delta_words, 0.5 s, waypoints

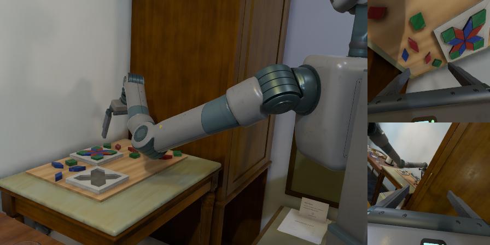R 616 205 1444, -100 7 4, 1 -37 93, 128. L -254 425 1461, -27 90 34, -79 0 -62, 127. Base. Camera 509, 2 24 97, 100 -6 0

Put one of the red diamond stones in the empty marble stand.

R right 0 L left 2 down 26 near 2 tipaway 0 close 92 B500500500
